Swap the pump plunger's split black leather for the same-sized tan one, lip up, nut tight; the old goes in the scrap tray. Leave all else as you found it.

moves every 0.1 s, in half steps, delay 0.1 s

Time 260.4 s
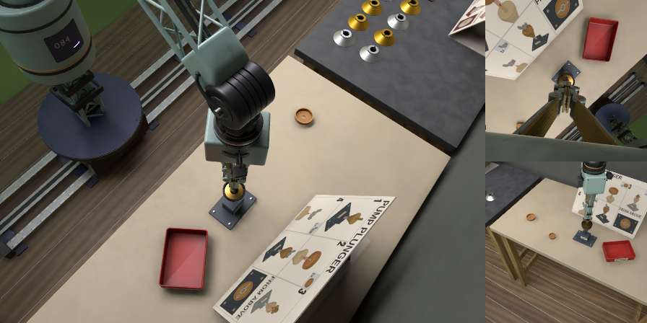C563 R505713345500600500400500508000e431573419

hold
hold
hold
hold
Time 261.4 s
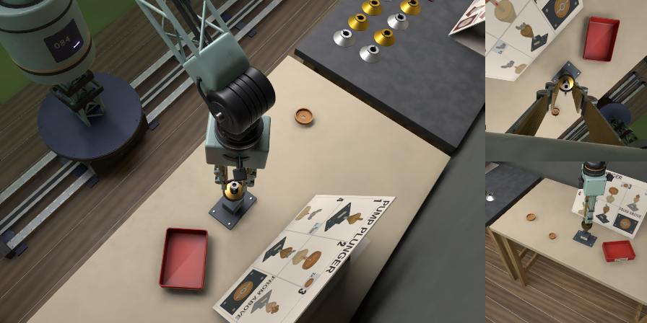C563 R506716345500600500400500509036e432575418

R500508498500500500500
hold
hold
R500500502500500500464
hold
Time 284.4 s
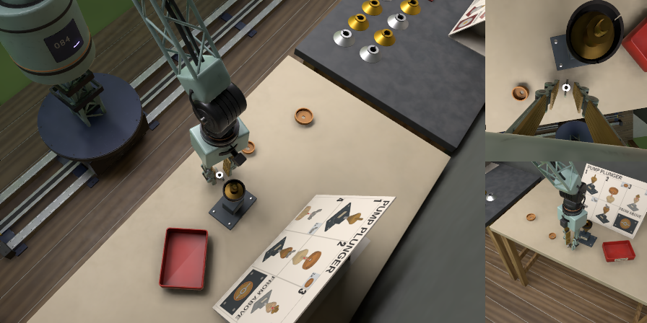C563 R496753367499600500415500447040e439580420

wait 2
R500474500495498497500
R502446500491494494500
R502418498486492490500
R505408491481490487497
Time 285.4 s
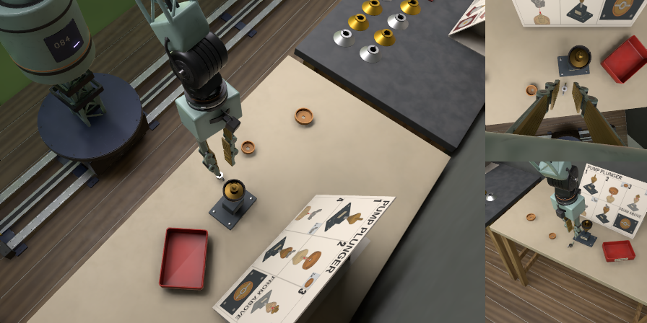C563 R498727363515597481421500438037e425558433

R530440432479494483500
R532464427481496483500
R525500445483494485500
R512530465483492487500
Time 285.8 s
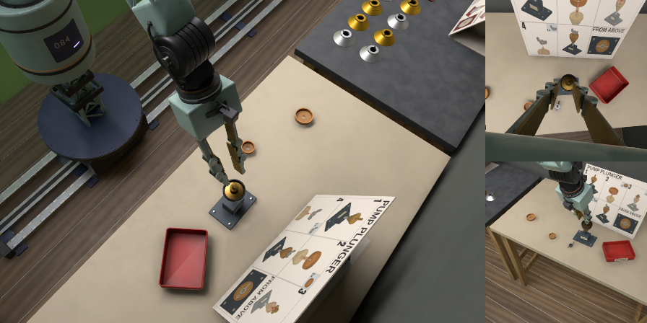C563 R504713348529590467425500434037e419554433

R507542484
R501536496495496497500
R498520498
R498506498500500498500
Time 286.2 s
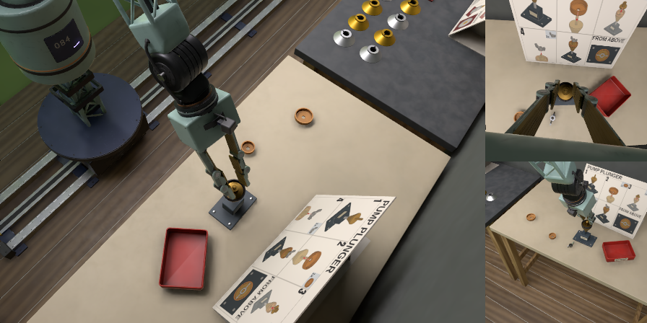C563 R506720345534587463427500431037e421558430

hold
R500500500500500500463
hold
hold
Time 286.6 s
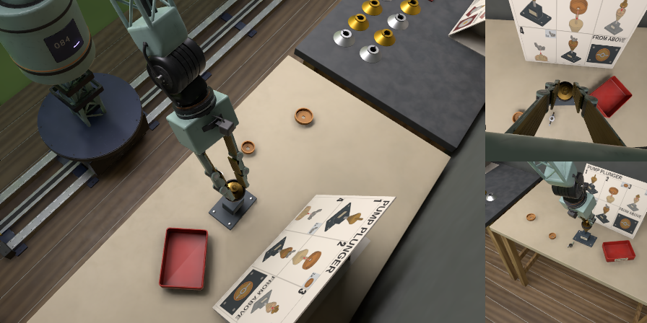C563 R505721345535586463427500431037e421558430

hold
hold
hold
hold
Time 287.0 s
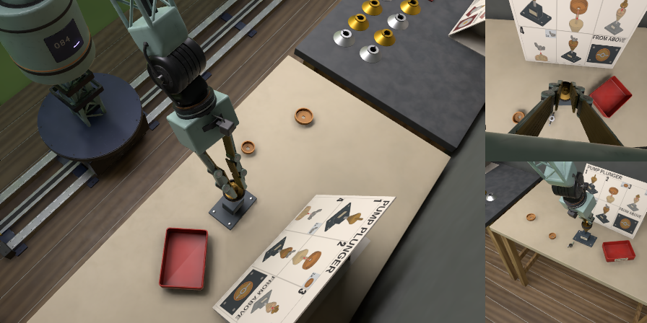C563 R505721345535586463427500431021e421558430

hold
R500488500
R500476500500502500500
R500464500
R500460500500502500500
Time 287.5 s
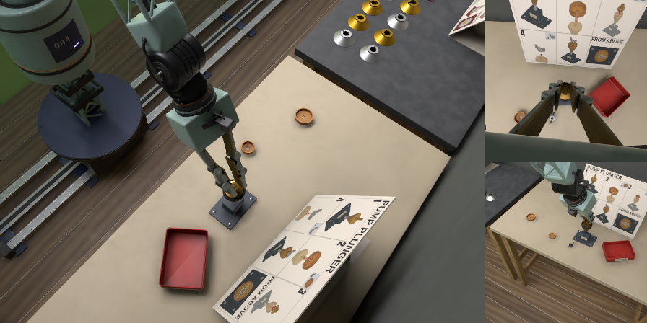C563 R505716345535586463427500432021e420555431

R500460500500502500500
R500462500500502500500
R502476500
hold
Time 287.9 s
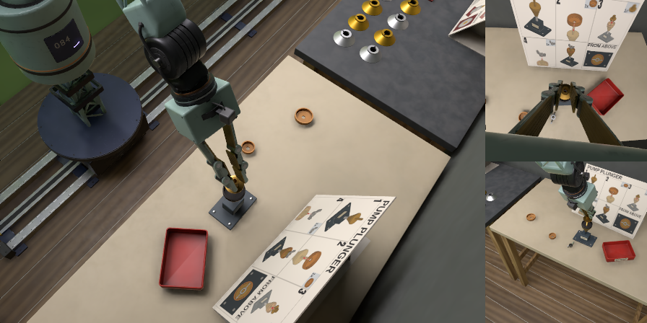C563 R505709345534586462426500433021e417552434

hold
hold
R479494508
R458494516500502500500
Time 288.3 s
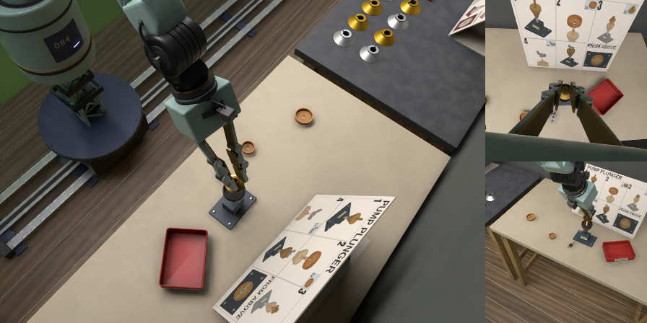C563 R505709345534586462426500433021e417552434

R437506525500500500500
R430528529
R434556526502496502500
R445576524502494502500
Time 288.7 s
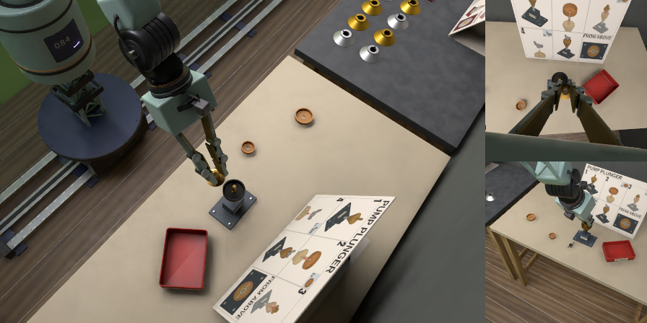C563 R491712350535586462426500432021e411548436

R465592518503492504500
R476594512503490504500
R485590509502490502500
R493582505502488500500
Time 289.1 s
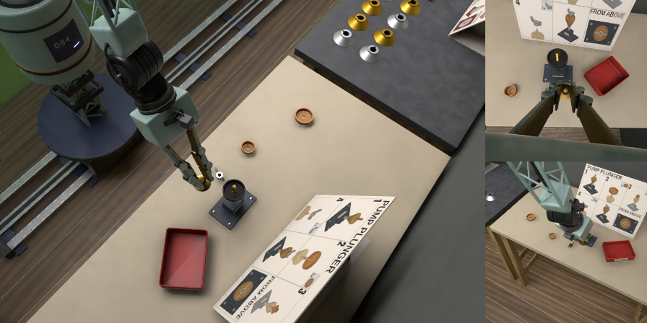C563 R484732353536586465431500427021e414554428

R495570505500488500500
R496558503500490500500
R498542502500492500500
R500530502500494500519
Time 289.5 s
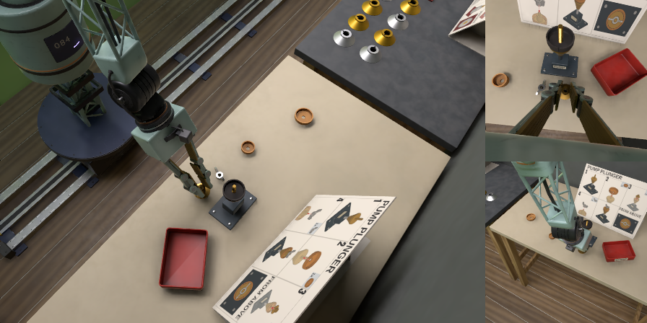C563 R483746354539586468437500422021e419565418

R498516502
hold
hold
hold
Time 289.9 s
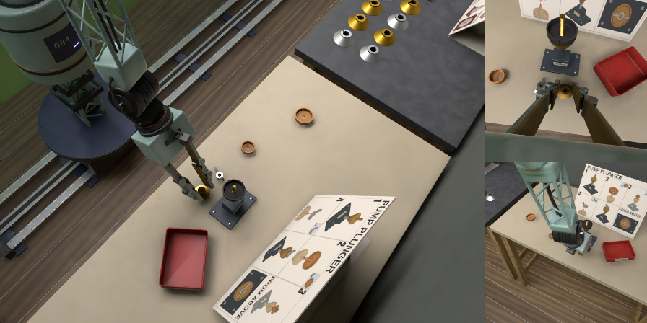C563 R483749354540586469439500421040e420568416

hold
hold
hold
R502476500500504500504
R502450500500510500513
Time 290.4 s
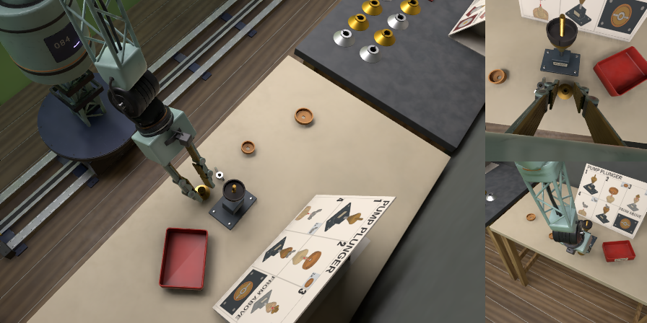C563 R483749354540586469438500421040e420567416

R502426500500512500500
R509416494500514500512
R519408491500514502500
R528408489500512502511
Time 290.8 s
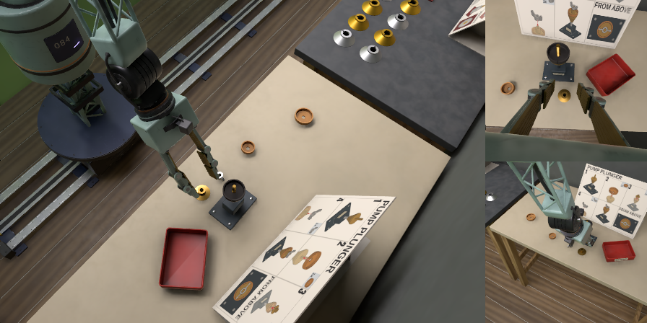C563 R485732353537586465431500428064e416558424

R549422479500508502500
R564438470500506500500
R573464467500504500500
R569488467
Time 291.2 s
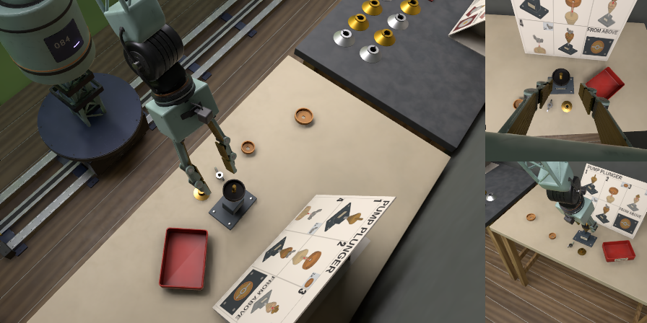C563 R498716348534587463427500432073e416552433

R549518477498498498500
R524540488
R507540495497498496500
R502532498
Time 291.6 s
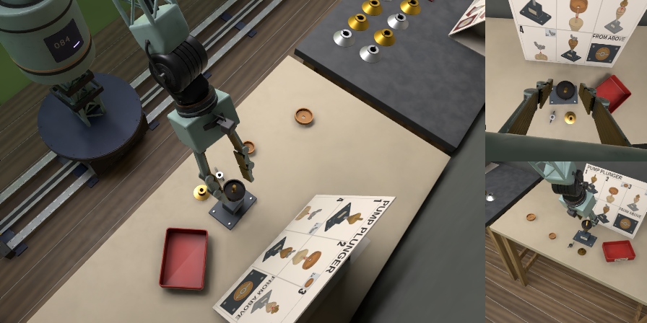C563 R505722345534587464427500431073e422559429

R496516499498498498500
R498506500
hold
R500500500500500500460
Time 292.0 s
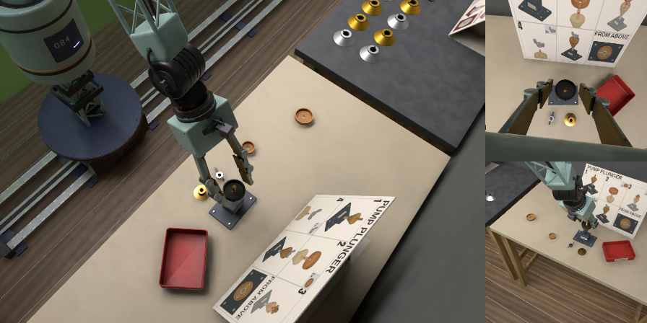C563 R505725345535586463428500431073e423560428

R500500498500500500460
R500500500500500500460
R500500500500500500460
R500500500500500500490
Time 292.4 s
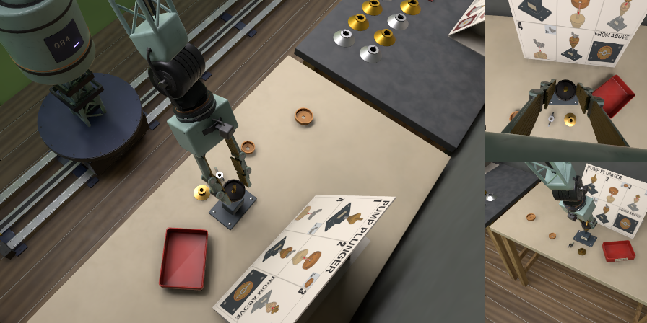C563 R505725345535586463428500431057e423560428

R500500500500500500490
R500500500500500500490
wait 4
R500484500
R500466500500502500500
R500456502
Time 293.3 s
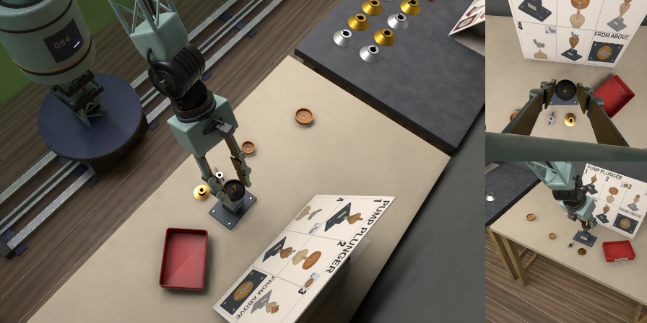C563 R505724345535586463428499431056e422559429

R500456498502502500500
R487460486502504500500
R474466470500508500500
R458492449500510500500
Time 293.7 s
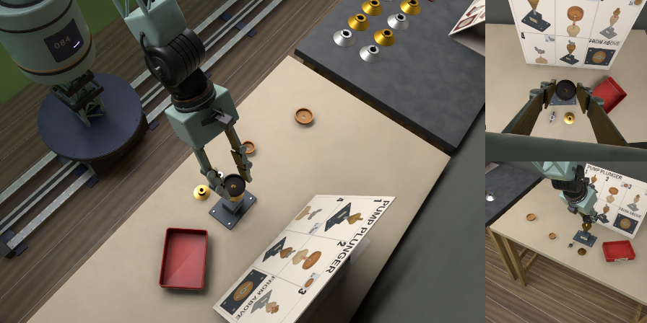C563 R504714344534586463426500433056e418554432

R445514433500510500500
R438528426500510498500
R438534426498512500500
R438536426498512500500
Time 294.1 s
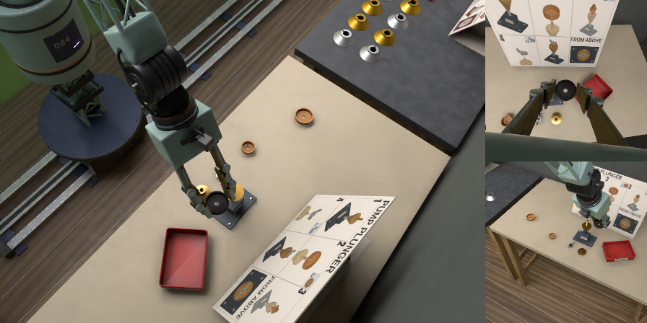C563 R491716329531587461421501439056e413557422

R440540425498510500500
R441548431498508500500
R448554438498508500500
R459556450
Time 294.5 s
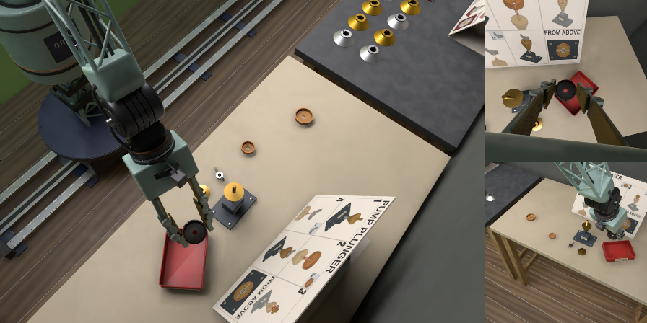C563 R480725316528587459417501444056e410563414

R471556463
R484552478
R490542490498500500500
R495522495
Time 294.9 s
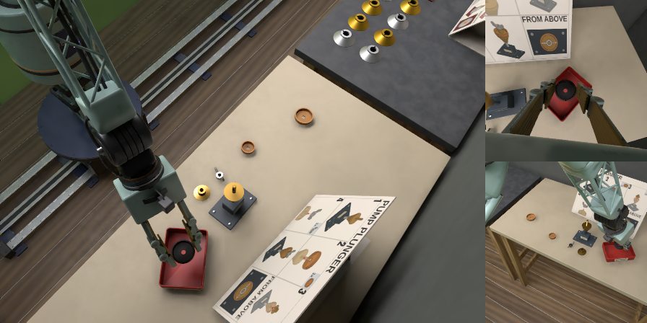C563 R474739308527587458416500446056e411573403

hold
R500500502
hold
hold
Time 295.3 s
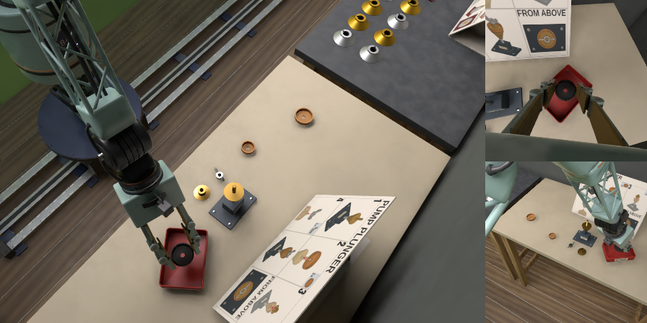C563 R473740308527586458416500446056e411573403

R500518500
R500536500500498500500
R500542498
R498536500498496498500
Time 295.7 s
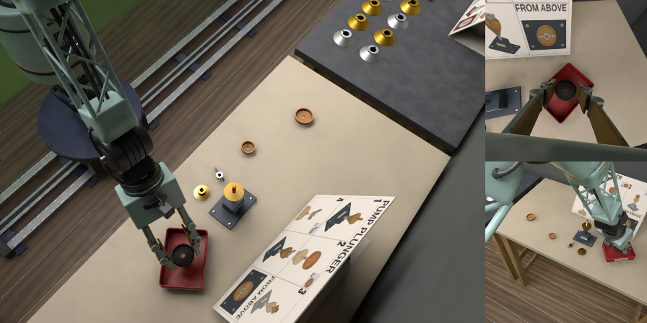C563 R473744308527587458416500445056e412576401

R498528502
R500524500500498500511
R500512502
hold
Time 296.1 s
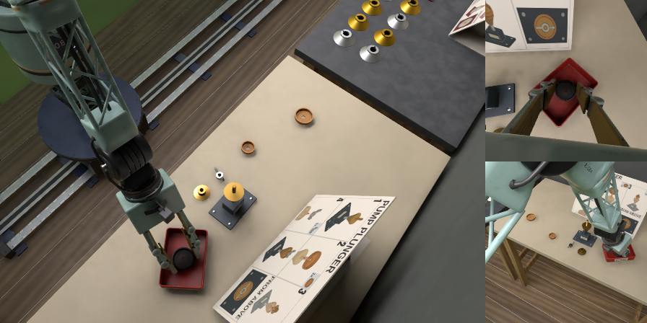C563 R473751308529586458417500444056e413580398

hold
hold
hold
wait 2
R500474500500502500500
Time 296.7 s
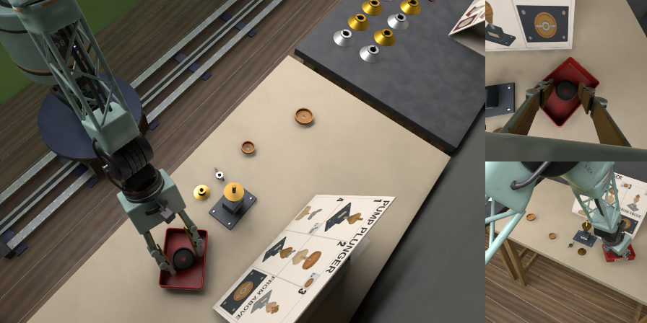C563 R473751308529586458417500444068e413580398

R500446500500504500500
R501420504500504500500
R503412504500506500503
R505404507
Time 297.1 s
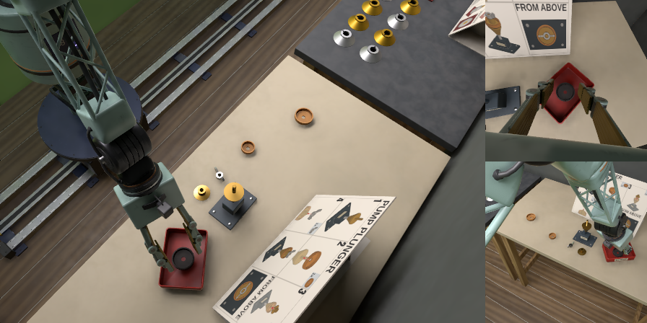C563 R473741308528586457416500445068e411573403

R510398512500504502500
R520402521
R526408530502500502500
R537426546502496502500
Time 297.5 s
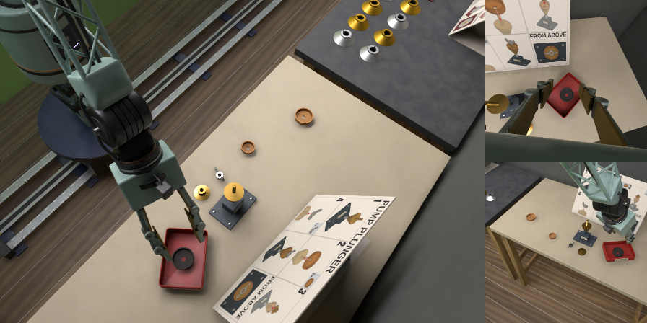C563 R476719311527586456415500448071e407561414

R550446562500492500503
R560474573500490500500
R563498580500486500500
R565512582502484500500
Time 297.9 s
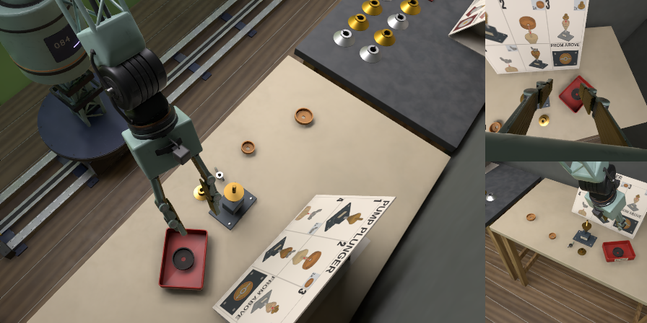C563 R487707325529586458418499443074e410552427

R564516584502486500500
R563516582502486500500
R564518584502484500504
R564518584502484500500
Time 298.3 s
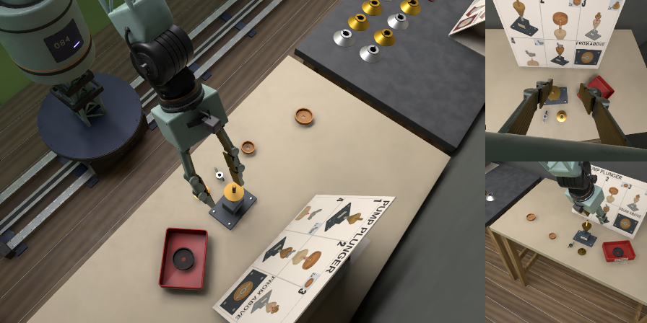C563 R500709341532586461424499435074e415552433

R564518584502486500505
R564518584502486500500
R564516586502484498500
R564518586502484498500
